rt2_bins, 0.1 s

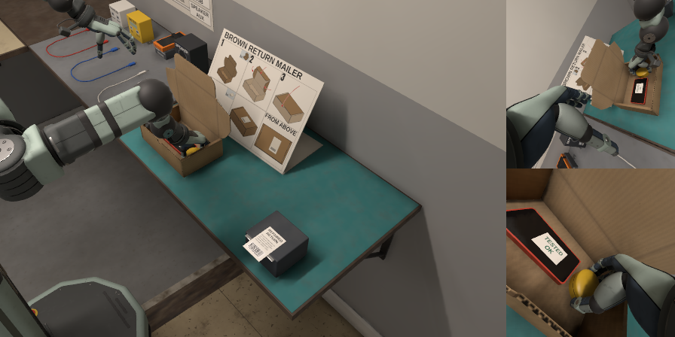R 555 -74 881, -1 0 -100, 100 0 -1, 47, tips 13 8 105, 17 68 105, 4 69 105, -11 62 102. L 493 193 1139, 8 -6 -100, -82 56 -10, 81, tips 13 10 103, 18 -89 104, 3 -89 105, -11 -90 102. Base. Camera 20 -966 1868, 46 53 -72, 76 -65 1

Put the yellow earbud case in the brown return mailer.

0 128 129 128 128 128 128 151 128 128 128 128 128 128 128 128 128 128 128 128 128 128 128 128 128 128 0 128 128 128 128 128 128 128 128 128 128 128 128 128 128 128
